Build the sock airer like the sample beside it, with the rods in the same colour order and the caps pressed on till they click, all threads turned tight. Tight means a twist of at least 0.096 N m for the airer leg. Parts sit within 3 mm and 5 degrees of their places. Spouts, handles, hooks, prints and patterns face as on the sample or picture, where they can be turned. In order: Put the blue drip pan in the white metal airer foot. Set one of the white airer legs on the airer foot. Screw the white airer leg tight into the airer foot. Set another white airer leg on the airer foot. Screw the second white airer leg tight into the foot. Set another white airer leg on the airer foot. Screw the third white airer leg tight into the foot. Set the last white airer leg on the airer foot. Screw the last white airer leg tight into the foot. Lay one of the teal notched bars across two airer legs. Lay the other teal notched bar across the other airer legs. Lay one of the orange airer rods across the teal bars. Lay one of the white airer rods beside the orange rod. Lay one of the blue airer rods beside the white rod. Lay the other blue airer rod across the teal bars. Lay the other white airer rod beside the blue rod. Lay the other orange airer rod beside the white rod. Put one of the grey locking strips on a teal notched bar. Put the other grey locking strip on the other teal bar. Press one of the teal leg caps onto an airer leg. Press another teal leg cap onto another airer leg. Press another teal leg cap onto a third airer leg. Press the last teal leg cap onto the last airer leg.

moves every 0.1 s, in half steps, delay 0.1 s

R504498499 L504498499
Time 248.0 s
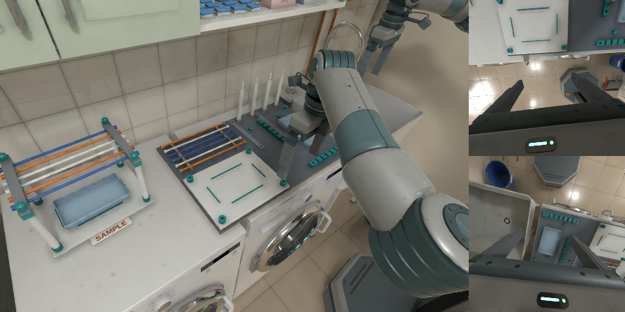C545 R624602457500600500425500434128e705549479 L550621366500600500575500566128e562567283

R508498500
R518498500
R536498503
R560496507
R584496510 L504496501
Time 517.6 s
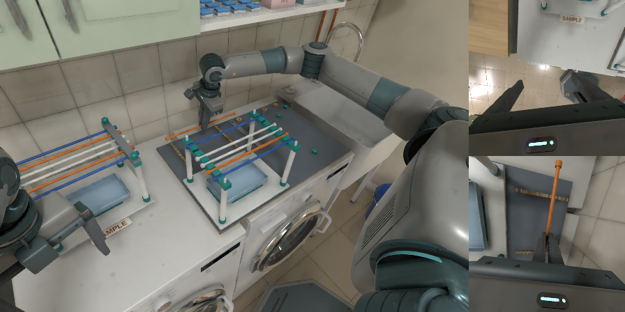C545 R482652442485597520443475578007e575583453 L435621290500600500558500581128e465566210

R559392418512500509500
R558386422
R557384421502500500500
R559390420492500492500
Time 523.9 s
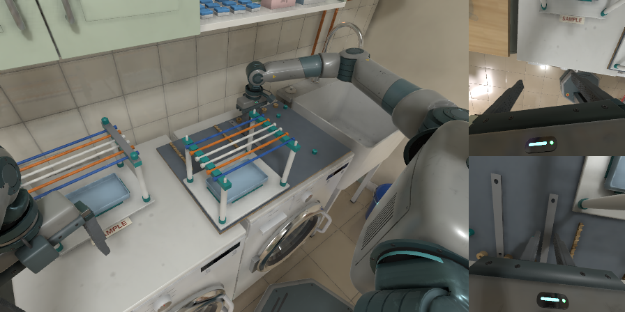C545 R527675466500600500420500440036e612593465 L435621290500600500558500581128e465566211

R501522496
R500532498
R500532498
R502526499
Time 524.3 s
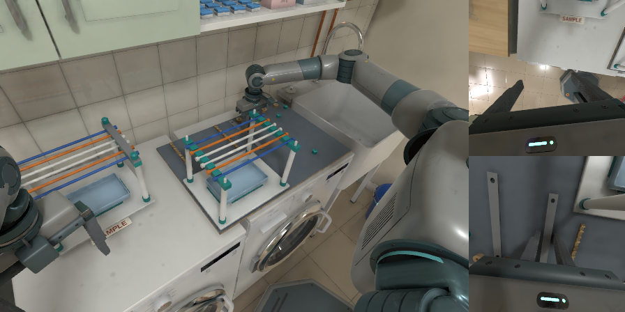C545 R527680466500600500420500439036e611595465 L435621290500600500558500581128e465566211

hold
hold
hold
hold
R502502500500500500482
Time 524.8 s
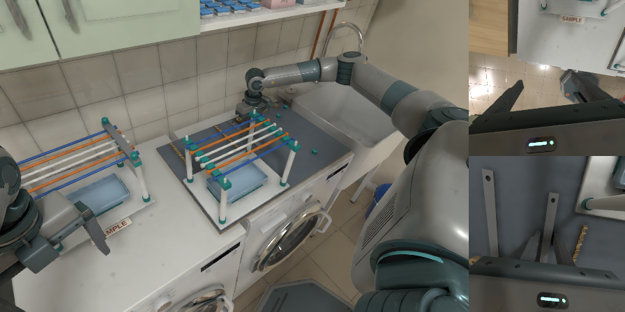C545 R527681466500600500420500439036e611596465 L435621290500600500558500581128e465566211

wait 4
R502502500500500500495
hold
hold
R502490500
R502476500500502500500
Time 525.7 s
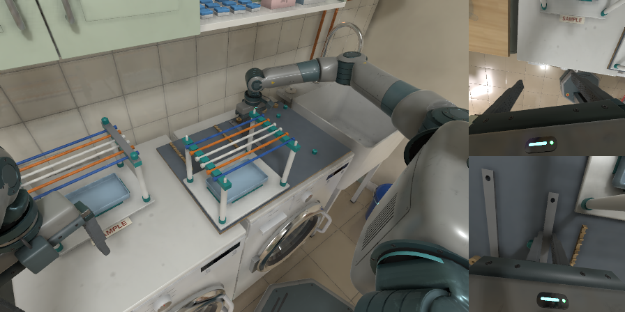C545 R527681466500600500420500439021e611596465 L435621290500600500558500581128e465566211

R490448506503510503500
R474422512509522506500e485464501
R449404514516544510500e466452498
R428394509519562515500
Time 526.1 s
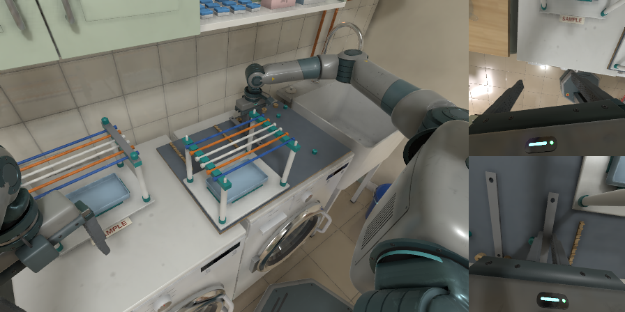C545 R525674467498600502416500445021e610591465 L435621290500600500558500581128e465566211

R421396487520576519500
R421400460519582523500
R431410429517582525500
R441416407512580526500
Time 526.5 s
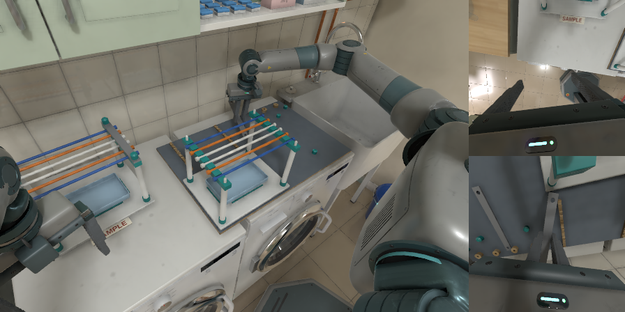C545 R513658465492599515402495482021e602584463 L435621290500600500558500581128e465566211

R448420392506578526500
R454422386502576525500
R457422384498576524500
R457420384496576524500
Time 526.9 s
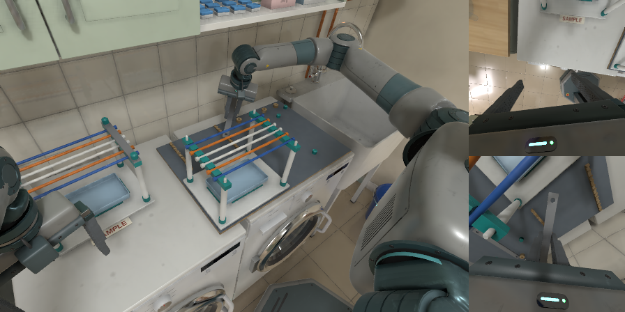C545 R504645448487596524405481523021e592580460 L435621290500600500558500581128e465566211

R458420385494578523500
R457418384492580523500
R458420385488586524500
R461422383484592523500
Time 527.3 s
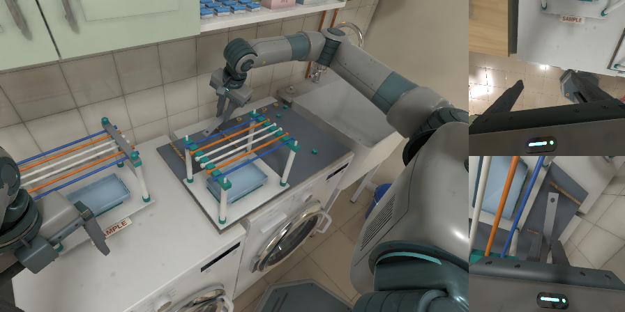C545 R497633430486595527426472561021e578574454 L435621290500600500558500581128e465566211

R467432383480598522500e417444442
R473444384477602519500e426442442
R480456388475604517500e437450447
R486470391472604514500e440474450
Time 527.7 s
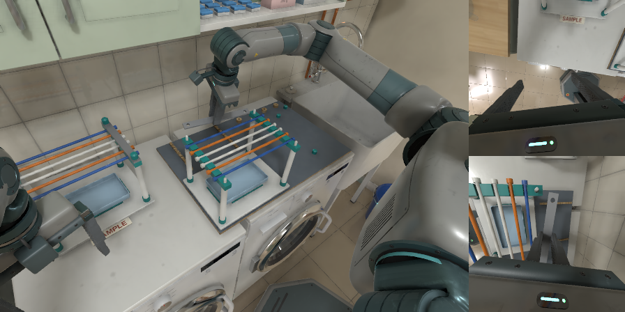C545 R491622412488596524471474592021e566565445 L435621290500600500558500581128e465566211

R489480394472604512500
R490490399471604507500
R491496403472604503500
R490502407473604502500
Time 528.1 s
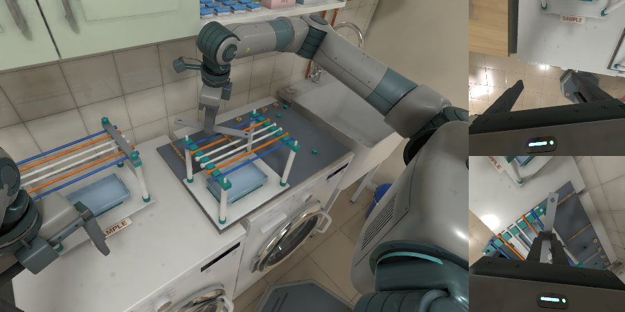C545 R488620395494599514527488596021e557564438 L435621290500600500558500581128e465566211

R491510413476600498500
R488516423478590497500
R493524447484566496500
R496526468490542498500
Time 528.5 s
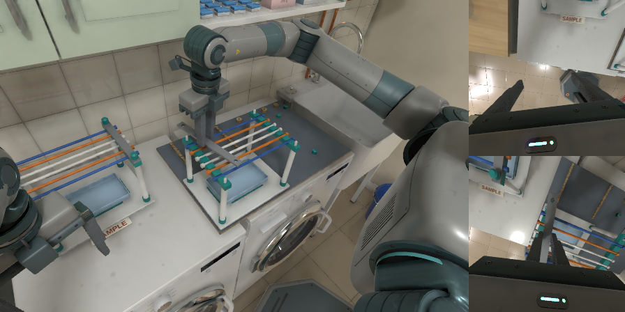C545 R486621381499600503572498570021e551566433 L435621289500600500558500581128e465566211

hold
hold
hold
R504500499
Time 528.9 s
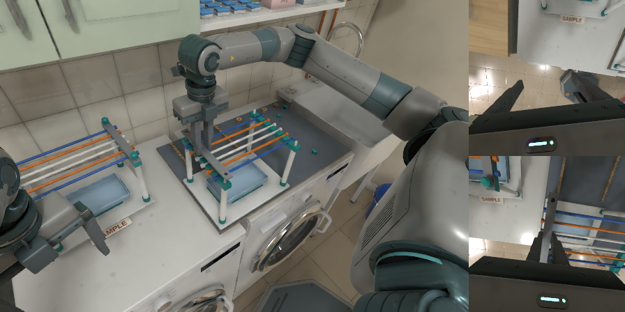C545 R485624379500600500580500560021e551568432 L435621290500600500558500581128e465566211

hold
hold
R504502501
R504504501
R504512501
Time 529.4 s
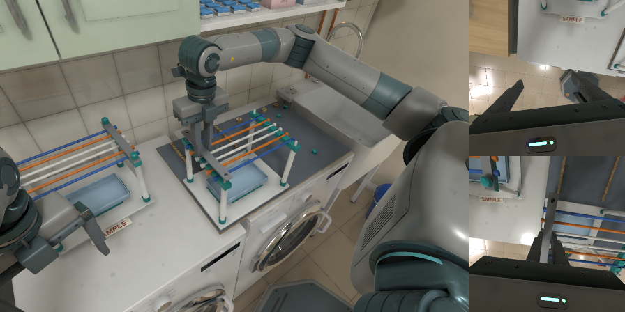C545 R486625379500600500580500560021e551568433 L435621290500600500558500581128e465566211

R504518501
R504524501
R504522501
R503518503
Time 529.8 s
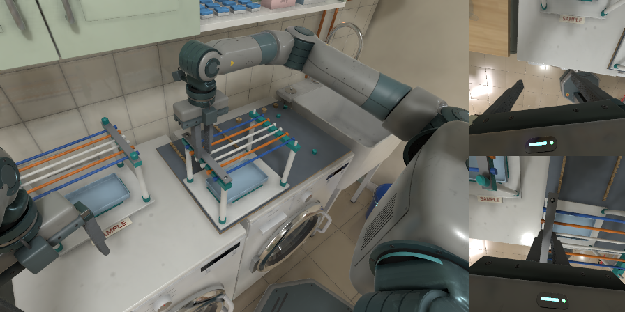C545 R486628379500600500580500560021e551570433 L435621289500600500558500581128e465566211

hold
hold
hold
hold
R504498501500498500510
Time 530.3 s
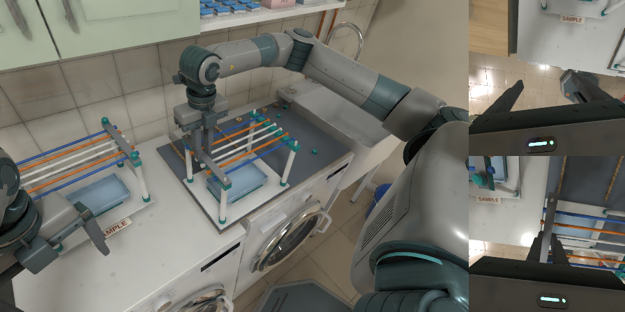C545 R485630379500600500580500560021e551571433 L435621289500600500558500581128e465566211

R504498501500498500507
hold
hold
hold
hold
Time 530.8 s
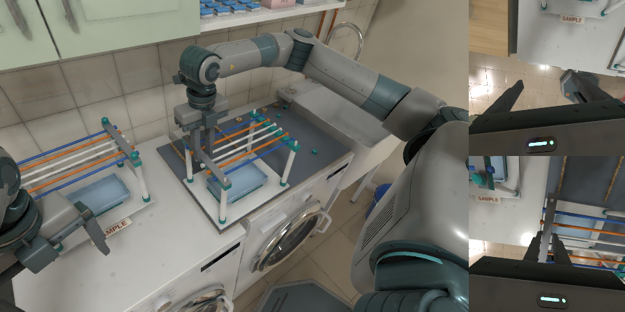C545 R486630379500600500580500560028e551571433 L435621290500600500558500581128e465566211

R504488501
R505478503
R512470517503500505500
R523468539508500508500
R538474573514500512500
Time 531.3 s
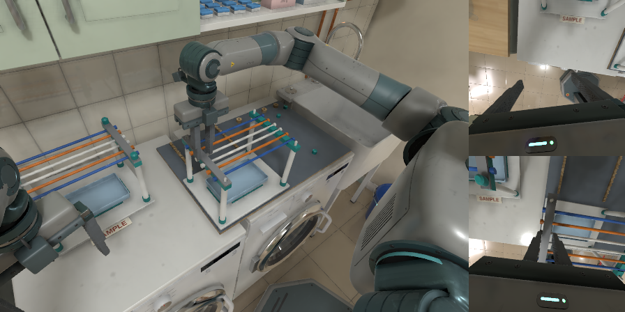C545 R486627380499600500580500560028e553569435 L435621290500600500558500581128e465566211

R549480601517498515500
R554490623518498517500
R555500635519496515500
R552508641517496513500
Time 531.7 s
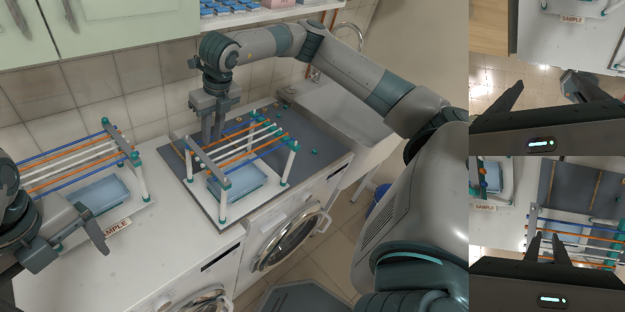C545 R493624395491599509579501561028e566567445 L435621290500600500558500581128e465566211

R552518641516494510503
R550526638515494508500e603522560
R553536635511494505500e602524554
R558544632508496502500
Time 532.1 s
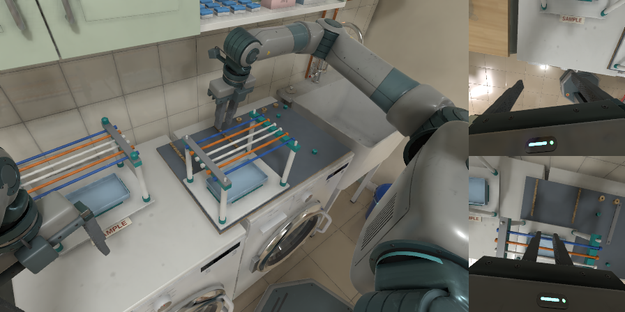C545 R500627417485597517577501564031e582570455 L435621290500600500558500581128e465566211

R561550626506496501500
R566556624502496500500
R570560618500498498503
R575564613497500495500
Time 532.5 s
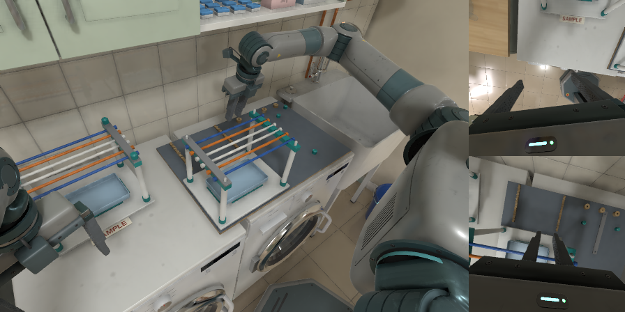C545 R510635438484597519576500565032e599576462 L435621290500600500558500581128e465566211

R578564610495500495500e596534522
R583564605493502494500
R586562602491504494500
R591562599487506493500
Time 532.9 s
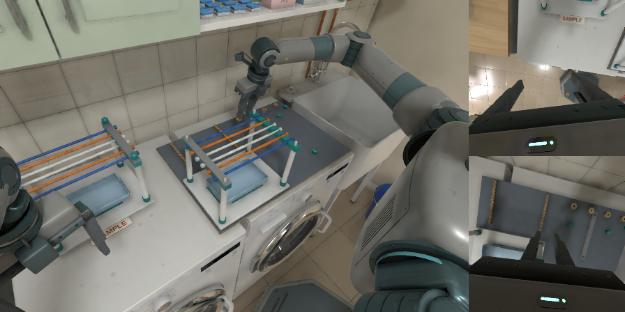C545 R522646455487598516576499565034e615582466 L435621290500600500558500581128e465567211

R594562595486506490503
R596564594486506490500
R597564592486506490500e568522500
R597566592486506488500
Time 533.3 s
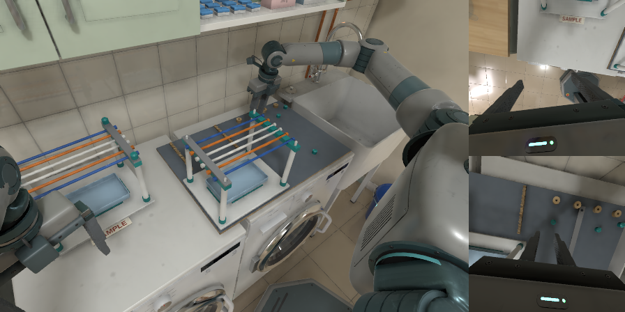C545 R536656470492599509578500563037e628587466 L435621290500600500558500581128e465567211

R596568588488506489500
R586570577490506491500
R571570563492504492500
R549560543
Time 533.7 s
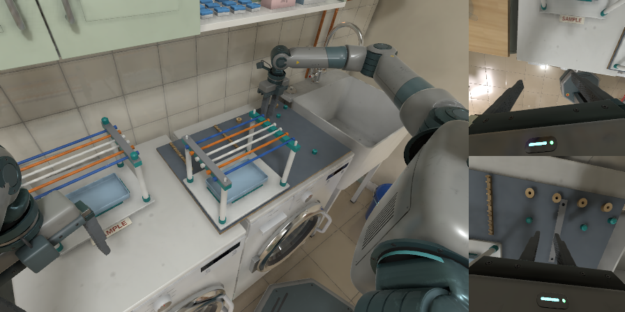C545 R550667484498600502580500560037e635590466 L435621290500600500558500581128e465566211

R527546523497502497500
R512528509
hold
hold
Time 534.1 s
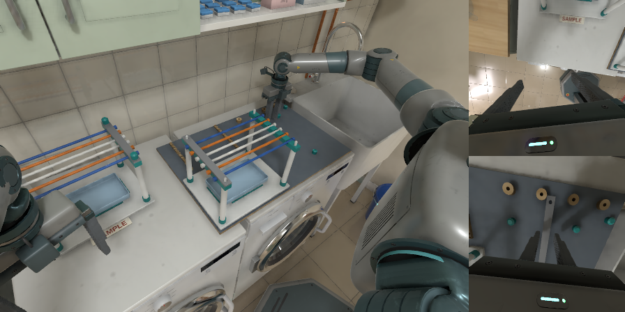C545 R555675488500600500580500559037e636592466 L435621290500600500558500581128e465566211

R502500499
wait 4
R499498498
hold
hold
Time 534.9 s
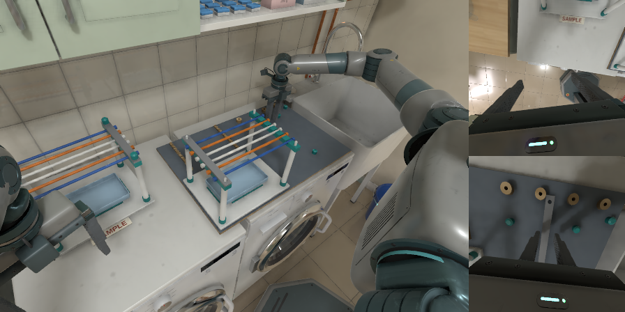C545 R555675488500600500581500559037e636592466 L435621290500600500558500581128e465566211

hold
hold
R500502498
R499510496500500500497
R498522493500498500500
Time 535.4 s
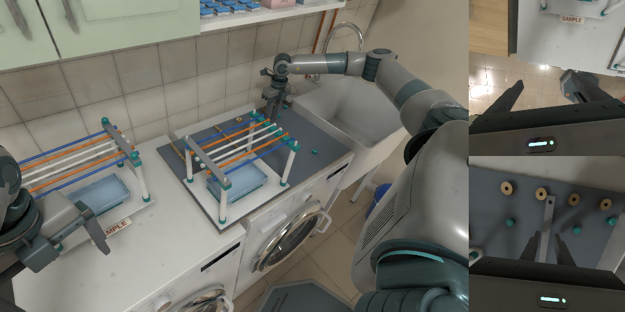C545 R554676488500600500581500559036e636593466 L435621290500600500558500581128e465566211

R498530493
R498530493
R501524496
R502516499
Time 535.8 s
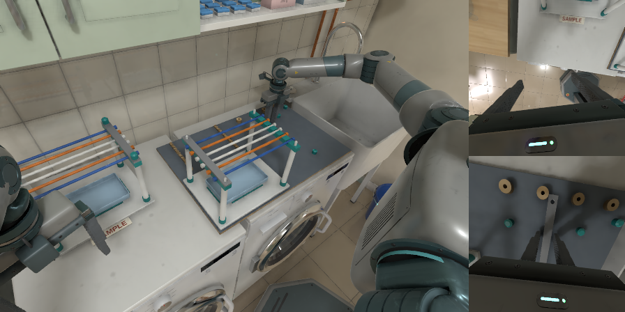C545 R554680487500600500580500560034e635595466 L435621290500600500558500581128e465566211

hold
hold
R500498498
R500498498500500500484
hold
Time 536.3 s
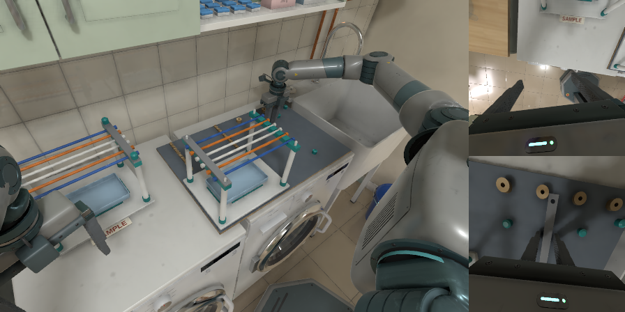C545 R554681487500600500580500560034e635595466 L435621290500600500558500581128e465566211

hold
R500498498500500500495
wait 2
R502488499
R501474496
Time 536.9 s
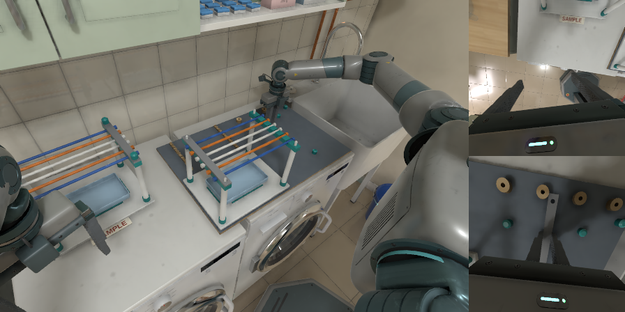C545 R554681487500600500580500560021e634595466 L435621290500600500558500581128e465566211

R501450486
R499428471502500500500e508468502
R497412444
R494402422
